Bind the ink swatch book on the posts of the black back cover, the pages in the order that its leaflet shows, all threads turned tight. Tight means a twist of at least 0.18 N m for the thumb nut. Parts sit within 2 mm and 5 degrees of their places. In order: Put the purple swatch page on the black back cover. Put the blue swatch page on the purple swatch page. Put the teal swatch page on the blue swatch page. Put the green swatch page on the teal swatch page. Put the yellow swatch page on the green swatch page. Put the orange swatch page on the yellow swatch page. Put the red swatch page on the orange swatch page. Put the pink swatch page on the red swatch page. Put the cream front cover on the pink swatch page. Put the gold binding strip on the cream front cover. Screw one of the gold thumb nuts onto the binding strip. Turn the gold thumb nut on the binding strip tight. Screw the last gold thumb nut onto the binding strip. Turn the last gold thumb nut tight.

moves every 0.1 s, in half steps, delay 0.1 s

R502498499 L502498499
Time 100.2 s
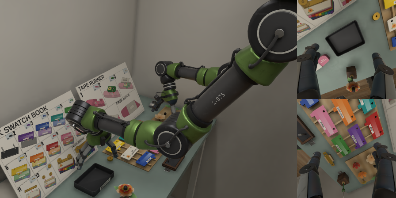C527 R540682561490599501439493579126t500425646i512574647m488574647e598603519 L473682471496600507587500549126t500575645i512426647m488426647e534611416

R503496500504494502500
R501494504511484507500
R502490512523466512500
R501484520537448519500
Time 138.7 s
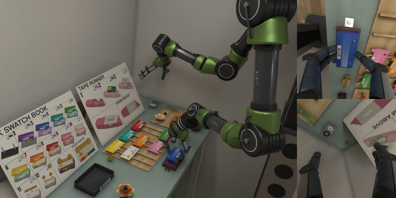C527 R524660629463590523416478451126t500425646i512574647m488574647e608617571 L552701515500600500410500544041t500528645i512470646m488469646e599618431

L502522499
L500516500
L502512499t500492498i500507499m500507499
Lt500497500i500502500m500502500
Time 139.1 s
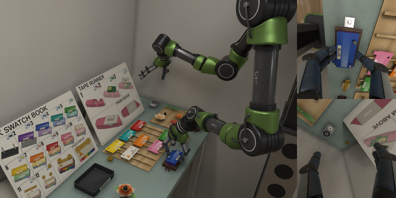C527 R524660629463590523416478451126t500425646i512574647m488574647e608617571 L552704515500600500410500544041t500528645i512470646m488469646e599618432

L502502499t500501500i500499500m500499500
Lt500502500i500498500m500498500
Lt500503500i500497500m500497500
Lt500504500i500496500m500496500
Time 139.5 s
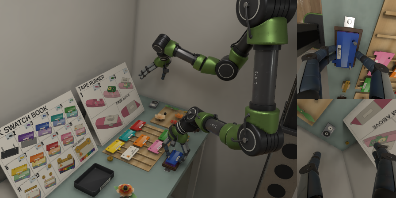C527 R524660629463590523416478451126t500425646i512574647m488574647e608617571 L552705515500600500410500544045t500530645i512468647m488467647e599618432

Lt500505500i500498500m500498500
hold
L502496499
L502484499
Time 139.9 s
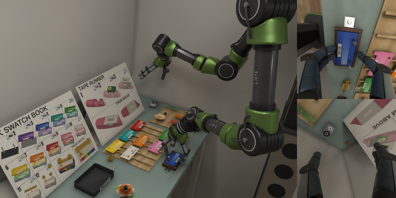C527 R524660629463590523416478451126t500425646i512574647m488574647e608617571 L552705515500600500410500544052t500534645i512465646m488465647e599618432

L502468499t500501500
L500446500
L495430503502500503500
L479434512507498508500
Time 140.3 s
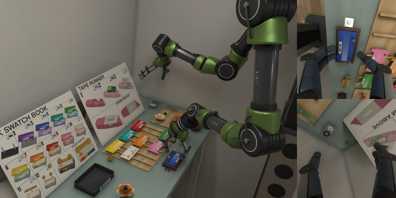C527 R524660629463590523416478451126t500425646i512574647m488574647e608617571 L552699515500600500410500544053t500536645i512465646m488465647e599618431

L460452522514496513500
L435472536521494518500
L414484548525494520500
L401490556524494519500
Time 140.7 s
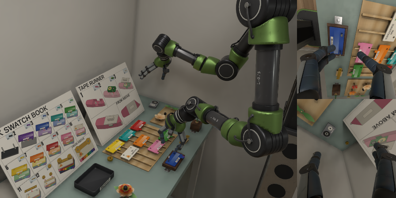C527 R524660629463590523416478451126t500425646i512574647m488574647e608617571 L544691519493599509410490542053t500536645i512465646m488465647e601617431

L393492562520492516500
L388494565513490511500
L384496567507490508500
L382498568498490501500
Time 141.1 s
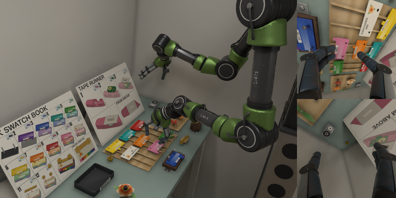C527 R524660629463590523416478451126t500425646i512574647m488574647e607617571 L526691529484597518409479536053t500536645i512465646m488465647e599620441

L384500567492492493500
L389502564482492485500
L396504560477494479500
L410508553476494477500
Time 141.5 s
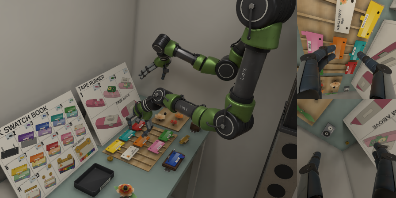C527 R524660629463590523416478451126t500425646i512574647m488574647e608617571 L506691540488599512407485532053t500536645i512465646m488465647e587623460

L429514542479496479500
L456530527486496487500
L477544513492498493500
L492544502
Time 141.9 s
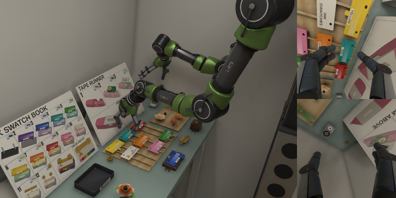C527 R524661629463590523416478451126t500425646i512574647m488574647e608617571 L495695547499600501405499531053t500536645i512465646m488465647e570619478

L499532498
L500518500
L502510499
hold
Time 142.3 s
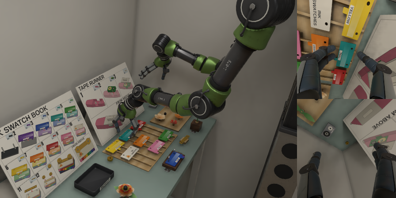C527 R524660629463590523416478451126t500425646i512574647m488574647e608617571 L494700547500600500405500531053t500536645i512465646m488465647e567618481

hold
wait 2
L502502499
L499506498
L497510499
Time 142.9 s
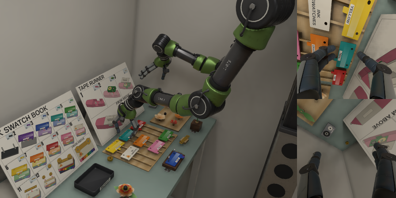C527 R524660629463590523416478451126t500425646i512574647m488574647e608617571 L494701547500600500405500531053t500536645i512465646m488465647e567618481

L497512499
L498512501502500499500
L500512500
L502512499
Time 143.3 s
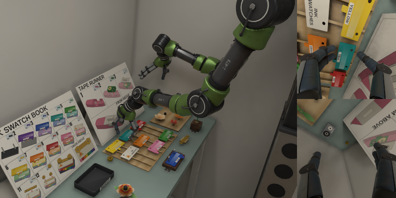C527 R524660629463590523416478451126t500425646i512574647m488574647e608617571 L494703547500600500405500531053t500536645i512465646m488465647e566617482

L502514499
L502514499
L502514499
L501512497
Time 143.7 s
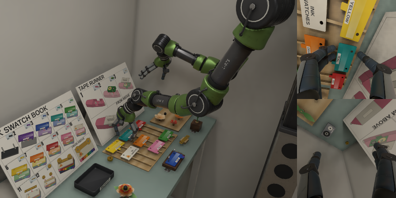C527 R524660629463590523416478451126t500425646i512574647m488574647e608617571 L494706548500600501405500531053t500536645i512465646m488465647e565617483

L501512497
L501508497
L502504499
hold
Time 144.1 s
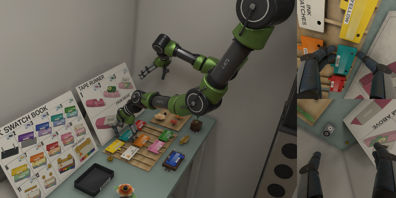C527 R524660629463590523416478451126t500425646i512574647m488574647e608617571 L494708547500600501405500531053t500536645i512465646m488465647e564616484

hold
Lt500495500i500505500m500505500
hold
Lt500495500
Lt500495500i500505500m500505500
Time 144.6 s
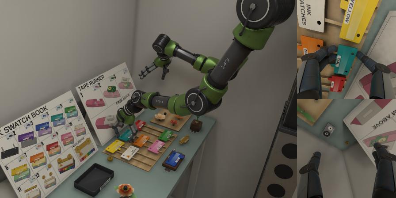C527 R524660629463590523416478451126t500425646i512574647m488574647e608617571 L494708547500600500405500531047t500532645i512468646m488468647e564616484

Lt500495500i500505500m500505500
Lt500501500i500505500m500500499
Lt500499500i500501500m500501500
Lt500494498i500503499m500504499
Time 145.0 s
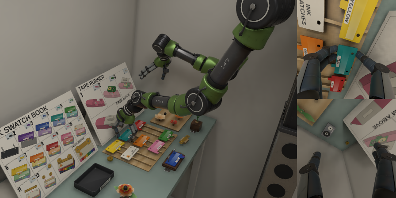C527 R524660629463590523416478451126t500425646i512574647m488574647e608617571 L494708547500600501405500531044t500532646i512472647m488468646e564616484

Lt500489498i500506499m500508499
Lt500487497i500507498m500509498
L502496499i500508498
L502482499501500502500m500509498
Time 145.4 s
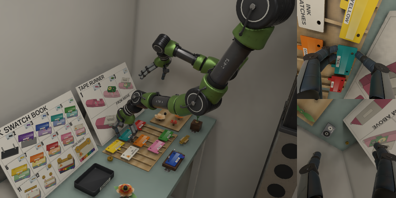C527 R524660629463590523416478451126t500425646i512574647m488574647e608617571 L494708547500600501405500531042t500529645i512472646m488469646e564616484

L505460497502500503500
L509432492506500506500t500490498
L526418481510502510500
L547420465516502516500
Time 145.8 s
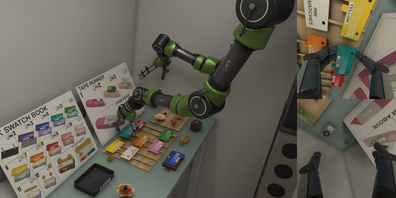C527 R524660629463590523416478451126t500425646i512574647m488574647e608617571 L494703547499600502405498531042t500529645i512472646m488469646e567618481

L571438447519502522500
L590462431523502524500
L601480423522502522500
L610492418516504516500
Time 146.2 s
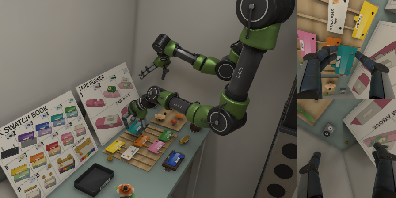C527 R524660629463590523416478451126t500425646i512574647m488574647e608617571 L505691539486598513406483531041t500529645i512472646m488469646e583622465

L612496417509504509500
L614500418503504501500
L613502419497504495500
L609504421489502488500
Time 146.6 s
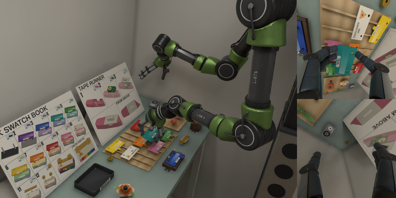C527 R524660629463590523416478451126t500425646i512574647m488574647e608617571 L521690528481596519408476531041t500529645i512472646m488469646e599621444

L604504424481502483500
L596506430477502479500
L585510439476502477500
L567518451478502480500
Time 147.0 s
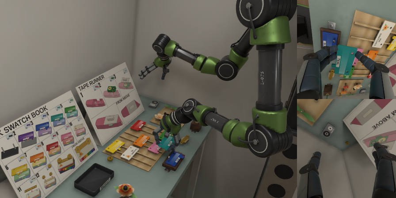C527 R524660629463590523416478451126t500425646i512574647m488574647e608617571 L541691514491599509407488534041t500529645i512472646m488469646e604617431

L549526465484502484500
L528532480490502490500
L514530492
L505520497
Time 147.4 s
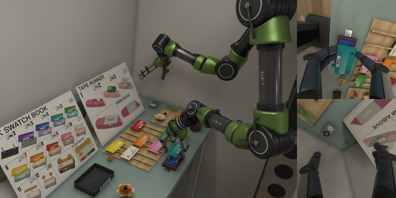C527 R524660629463590523416478451126t500425646i512574647m488574647e607617571 L549696508499600500407499536041t500529645i512472646m488469646e604616428

hold
hold
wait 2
L500500500
L498500501500502500500
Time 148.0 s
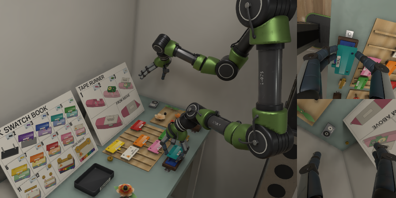C527 R524660629463590523416478451126t500425646i512574647m488574647e608617571 L549698508500600500407500536041t500529645i512472646m488469646e604616428

hold
L500502500
L502506499
L502508499
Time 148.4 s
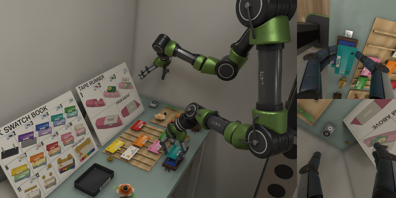C527 R524660629463590523416478451126t500425646i512574647m488574647e608617571 L549698508500600500407500537041t500529645i512472646m488469646e604616429

L502510499
L502510499
L502508499
L502506499
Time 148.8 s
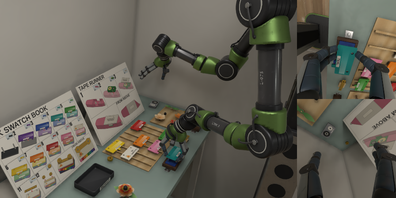C527 R524660629463590523416478451126t500425646i512574647m488574647e608617571 L549700508500600500407500537041t500529645i512472646m488469646e604616429

hold
L502502499
hold
hold
hold
